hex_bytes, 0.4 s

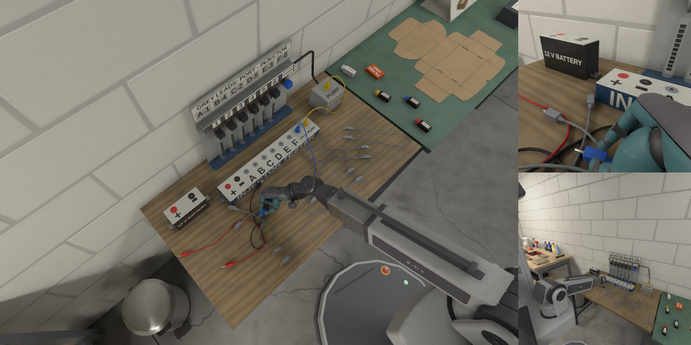R -1 1145 379, -34 82 -45, -81 -1 59, 0, tips 15 37 122, 16 60 122, 7 32 73, -8 29 66, -17 31 58. Base. Camera 1949, -2 90 43, 100 2 0

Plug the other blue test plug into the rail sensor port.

8B76BA771800800800FFF80981580180F7EE7FD8008007DA8037FB7E1800800800800800800
